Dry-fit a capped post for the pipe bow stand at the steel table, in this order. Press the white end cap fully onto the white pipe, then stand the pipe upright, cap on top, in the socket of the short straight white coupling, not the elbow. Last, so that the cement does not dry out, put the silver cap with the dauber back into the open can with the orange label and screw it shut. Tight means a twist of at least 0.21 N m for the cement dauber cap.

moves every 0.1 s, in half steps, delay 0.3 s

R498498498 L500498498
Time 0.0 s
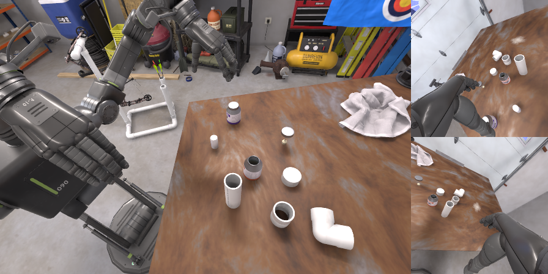C550 R442567300500600500587500450096t515488623i521606624m504606625r487607622l472604602e370541254 L494580376500600500413500550096t515512623i521394624m504394625r487393622l472396602e429568441

hold
Li501500500r500511501l500502501
R500500498 Li502500500m501500500r500542494l502524507
Li502500500m502500500r502563467l506554496
Lr503551448l507561468
L497498496l505539455
Ll501511465
Ll500499483
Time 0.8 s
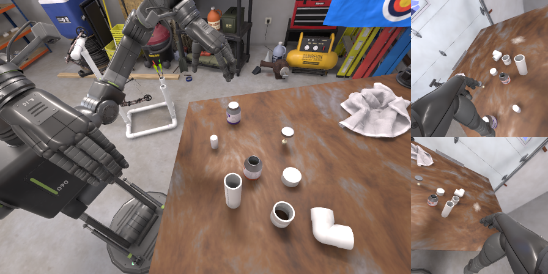C550 R442567300500600500587500450096t515488623i521606624m504606625r487607622l472604602e370541254 L494580377500600500413500550096t515512623i523395624m505394625r488449603l476437606e429568441

Li501502501r500500495
L505504493498498500500t500494501i501508501m500506500l501500497
L514512486494494501500t500489501m500512500
L530530471488488502500t500492501i500505500
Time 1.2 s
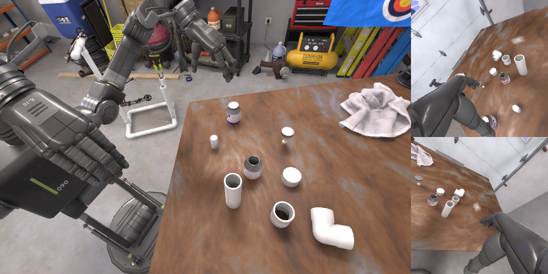C550 R442567300500600500587500450096t515488623i521606624m504606625r487607622l472604602e370541254 L494580376500600500413500550096t515512623i523394624m506394625r490460571l478461563e429568441

L548546454482484503500t500494500i500504500m500505500
L562558442478480503500t500495501m500502500l500500499
L568562439474476502500t500486501i499507501m500505500r500500497l500500498
L571562438474474502500t499500500i500501500m500501500r500499500l500500499
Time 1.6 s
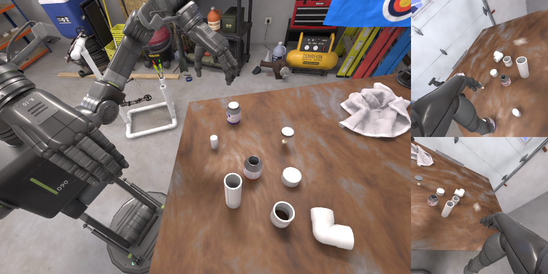C550 R442567300500600500587500450096t515488623i521606624m504606625r487607622l472604602e370541254 L498584372499600494410502544084t515503624i524403625m506405625r490460567l479461560e431569440

L573562438474476502500t500503499l500500501
L576562440472476502500r500500501l500500501
L574562442472474502500
L576564442472474502500
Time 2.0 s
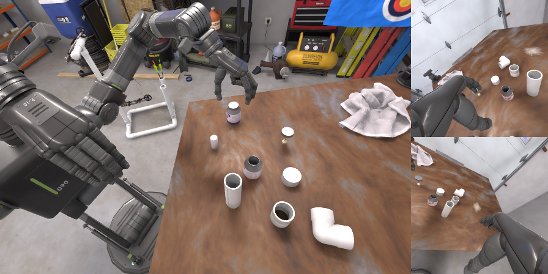C550 R442567300500600500587500450096t515488623i521606624m504606625r487607622l472604602e370541254 L513597360499597477404506528073t515496625i524408626m506408625r490460565l479461559e438568433

L576562442474474500500
L576562442474474500500
L576562442472474502500
L572564444472476502500
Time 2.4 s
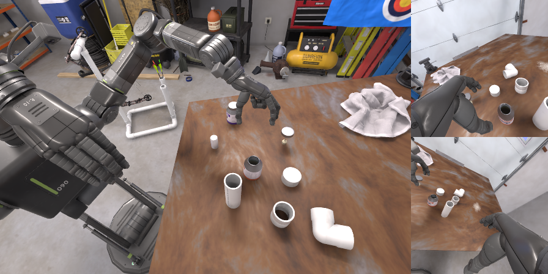C550 R442567300500600500587500450096t515488623i521606624m504606625r487607622l472604602e370541254 L529611347502591459401507510079t515500624i524406626m506406625r490460566l479461559e447568423

L569568447472476502500
L557576453474474502500
R496498499 L544582459476474502500e539532435
L525570466480480499500e531542463
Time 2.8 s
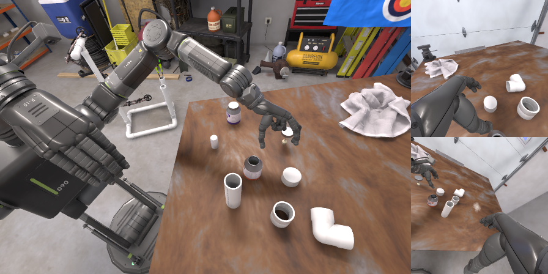C550 R442567300500600500587500450096t515488623i521606624m504606625r487607622l472604602e370541254 L544624335508582444400505492079t515500624i524406626m506406625r490460566l479461559e458571409

L515552477484486500500e524546484
L506526489490492500500e513526492
L502508498e506512497
hold
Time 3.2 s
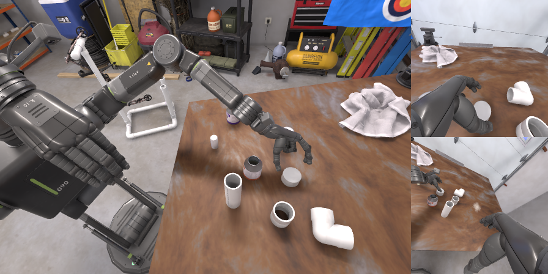C550 R442567300500600500587500450096t515488623i521606624m504606625r487607622l472604602e370541254 L553640327517573434403501476079t515500624i524406626m506406625r490460566l479461559e464579400

hold
L498496498
hold
hold
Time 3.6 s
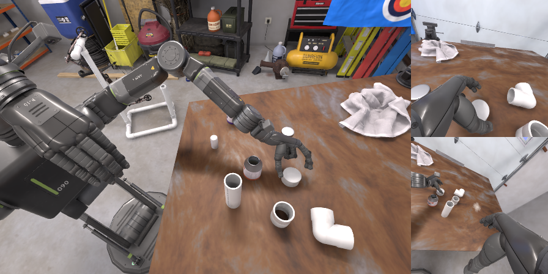C550 R442567300500600500587500450096t515488623i521606624m504606625r487607622l472604602e370541254 L554642326518571432403500474079t515500624i524406626m506406625r490460566l479461559e465580399

L496496499
L496494499
hold
hold
L496498501t500498500m500501500
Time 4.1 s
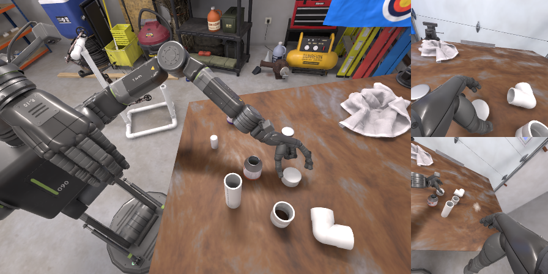C550 R442567300500600500587500450096t515488623i521606624m504606625r487607622l472604602e370541254 L554642326518571432403500474079t515500624i524406626m506406625r490460566l479461559e465580399

L496506503
L495516505t500489501i500504501m500505500r500500499l500500499
L495530505t500498500i500502500m500502500r499500500l501500500
L497534505t500494500m500502500l501500500
L496530503t500503500i500501499r500500501l500500501
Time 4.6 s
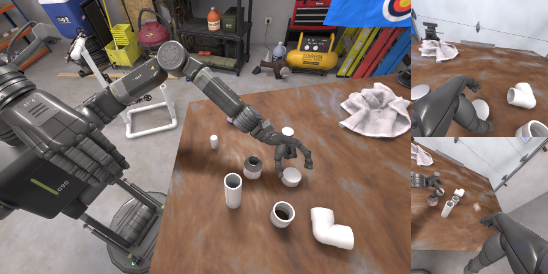C550 R442567300500600500587500450096t515488623i521606624m504606625r487607622l472604602e370541254 L554642327519571432403500474078t515499624i524406626m506407625r490460566l479461559e465580400

L498520500
L498510498
hold
hold
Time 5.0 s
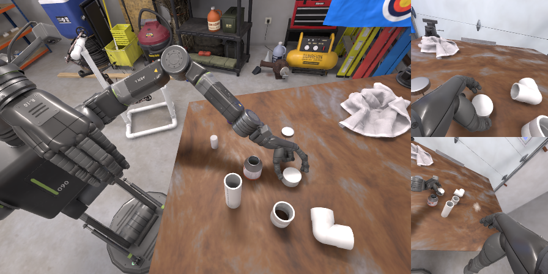C550 R442567300500600500587500450096t515488623i521606624m504606625r487607622l472604602e370541254 L554650328518571432403500474070t515495625i524409625m506410625r490460566l479461560e466586401

hold
L496496501t500496500i500506500m500505500
hold
Li500506500m500505500
Lt500497500i500506500m501505500
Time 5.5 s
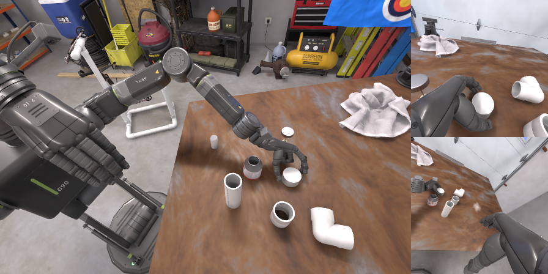C550 R442567300500600500587500450096t515488623i521606624m504606625r487607622l472604602e370541254 L554651327519571432403500474070t515496625i524411625m506411625r490460567l479461560e466586401

Lt500497500i500505500m501505500
Lt500496500i500505500m500505500
Lt500496500i500505500m500505500
Lt500496500i500505500m500505500
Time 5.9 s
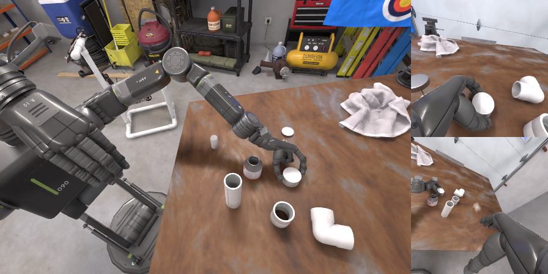C550 R442567300500600500587500450096t515488623i521606624m504606625r487607622l472604602e370541254 L554651328519571432403500474058t515492625i524419625m507418625r490460567l479461560e466586401

Lt500501500i500499500m500505500
Li499500500m500501500
Lt500495500i499502500m500501500r500500499l500500499
Lt501489499i500505500m500503499r500500497l500500497
Lt501486499i500506500m500505499l501500497
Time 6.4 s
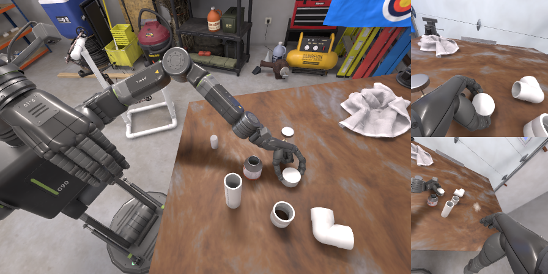C550 R442567300500600500587500450096t515488623i521606624m504606625r487607622l472604602e370541254 L553651328519571432403500474054t515491625i524421625m506423626r490460567l479461560e466586401

Lt501488499i500506499r500500497
L498492498t500488499i499508499m500507498r500500497l501499497
L496484499r500500497
L487466496r500500497
L475444494500502498500t501487499r500500497l500500498
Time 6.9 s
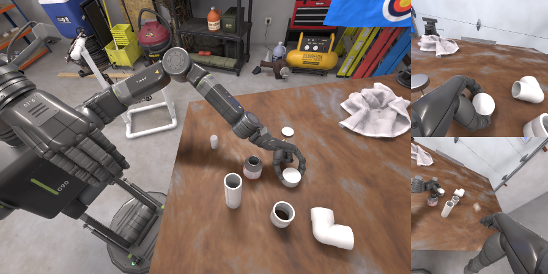C550 R442567300500600500587500450096t515488623i521606624m504606625r487607622l472604602e370541254 L554650328518571432403500474051t515489624i524422625m507423625r490460563l479461556e466586401

L462420488501506496500
L449408484501508494500r500499497l500500498
L438404479501508494500
L432406476501508494500
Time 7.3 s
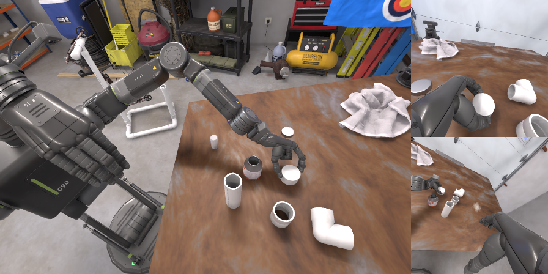C550 R442567300500600500587500450096t515488623i521606624m504606625r487607622l472604602e370541254 L550640326518571432403502476051t515489624i523423625m507424625r490460559l479460553e463580404

L425410473501508494500r499499499l500499499
L421418472501508494500
L414426469501508494500
L410436465501508494500r500498499l500499499e468460513
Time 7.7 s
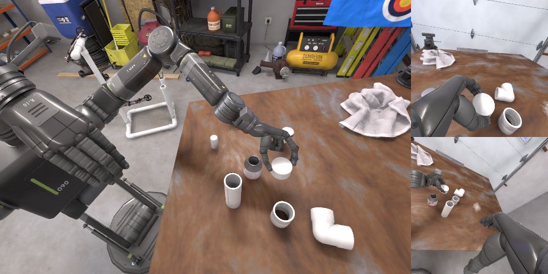C550 R442567300500600500587500450096t515488623i521606624m504606625r487607622l472604602e370541254 L538624322518570431402506480051t515489624i523423625m507424625r490459557l479460552e458573409

L403448464501510494500e469464511
L398466465503510493500e476476512
L407488472501508496500
L424506479502506498500
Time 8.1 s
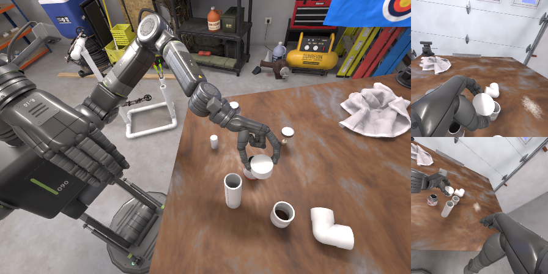C550 R442567300500600500587500450096t515488623i521606624m504606625r487607622l472604602e370541254 L519609315517570431402511486051t515489624i523423625m507424625r490457556l478458551e450563413

L449516486500504498500
L474516492
L491510497
L498502498
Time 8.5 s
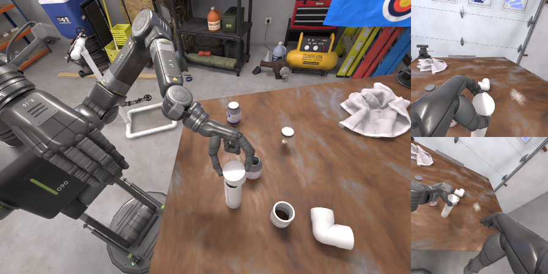C550 R442567300500600500587500450096t515488623i521606624m504606625r487607622l472604602e370541254 L503609311517570431401514491051t515489624i523423625m507424625r490457556l478458551e448562415

hold
L498498498
hold
hold
L498500500
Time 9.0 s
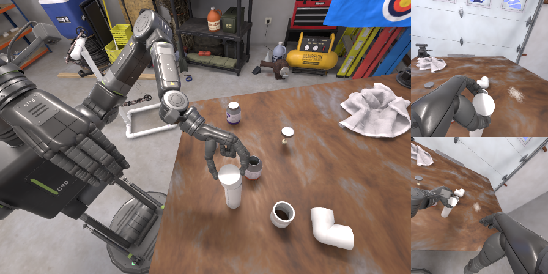C550 R442567300500600500587500450096t515488623i521606624m504606625r487607622l472604602e370541254 L502610311516570430401514491051t515489624i523423625m507424625r490457556l478458551e449563415

L500504500t502487499m499506499
L500508500498500500500
L502510500
L504508501498500500500
L504504501
L504502499
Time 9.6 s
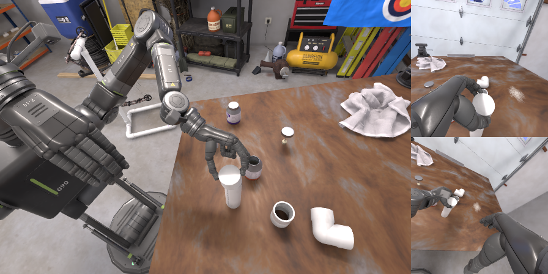C550 R442567300500600500587500450096t515488623i521606624m504606625r487607622l472604602e370541254 L502612311516570430401514491051t515489625i523423625m506424625r490457556l478458551e449563415

L502502500501500504500
L504502499500500510500
L504500499498500516500
L504500499498500516500
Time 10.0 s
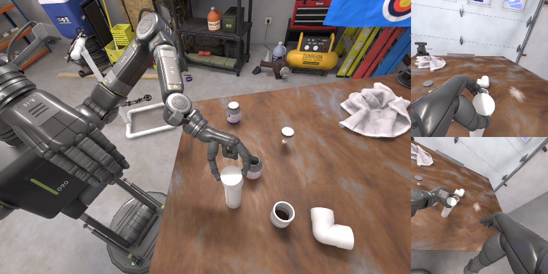C550 R442567300500600500587500450096t515488623i521606624m504606625r487607622l472604602e370541254 L504613311516569429401513491051t516489625i523423625m506424625r490457556l478458551e450565415

L500500500498500514500
L498504498499500508500
L496508499
L496510499t500487499
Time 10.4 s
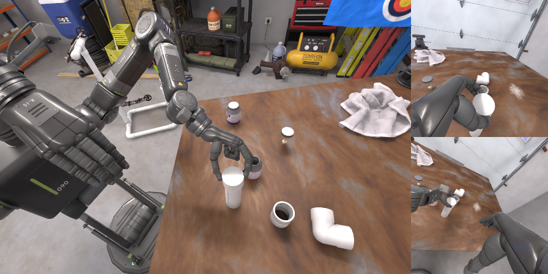C550 R442567300500600500587500450096t515488623i521606624m504606625r487607622l472604602e370541254 L505614311509570429400503491051t516489625i523423625m506424625r490457556l478458551e450563415

L496508499500500500500
hold
hold
hold
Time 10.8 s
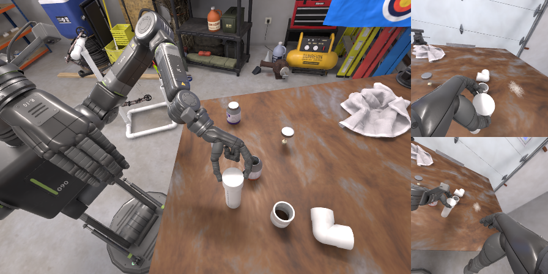C550 R442567300500600500587500450096t515488623i521606624m504606625r487607622l472604602e370541254 L504616311507570428400500491051t515489625i523423625m506424625r490457556l478458551e450564414

L498500498t501476496i499512498m500510497r500500501l501501501
L498504500t502462491i499519496m500517495
L498508500t503456487i498523494m500520493l500500501
L498512498t504456487i498524494m500521493r500500499
L498516498m499522493l500499499
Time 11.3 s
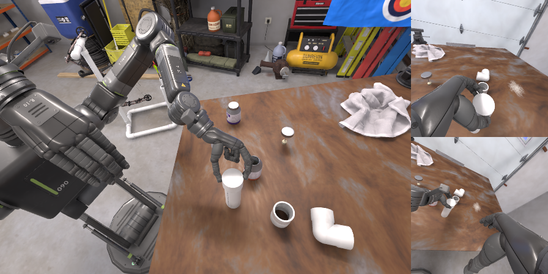C550 R442567300500600500587500450096t515488623i521606624m504606625r487607622l472604602e370541254 L504617311507570428400500491050t515488624i523423625m506424625r490457556l478459551e451564414

L498518498
L498518498t505456486
L496522499
L498528498
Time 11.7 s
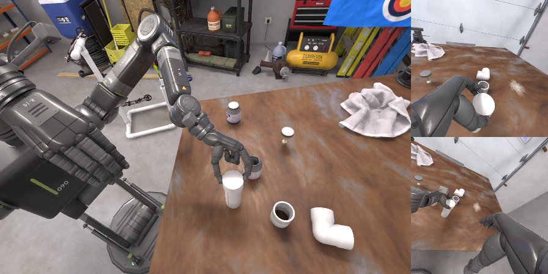C550 R442567300500600500587500450096t515488623i521606624m504606625r487607622l472604602e370541254 L504620311507570428400500491049t514488625i524423625m506424625r490457556l478458551e452566414

L498536498
L500542498
L500548498
L499548496
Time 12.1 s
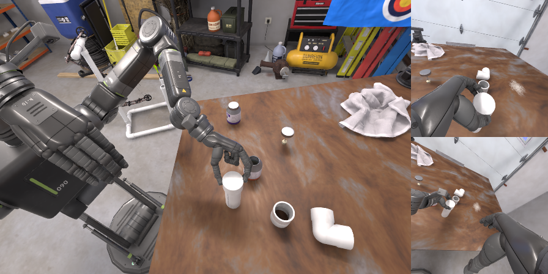C550 R441567300500600500587500450096t515488623i521606624m504606625r487607622l472604602e370541254 L504621311508568428400502491049t518488624i524423625m507425625r490457556l478458551e453568415

L499548496
L499542496
L499532496
L499518496
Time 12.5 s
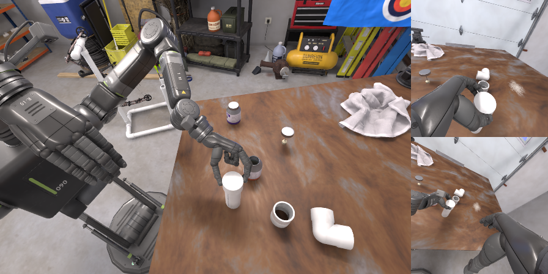C550 R441567300500600500587500450096t515488623i521606624m504606625r487607622l472604602e370541254 L504622311508568427400503491049t522488624i525423625m507425624r490457556l478458551e453570415

L499506496
L499500496
L499496496
hold
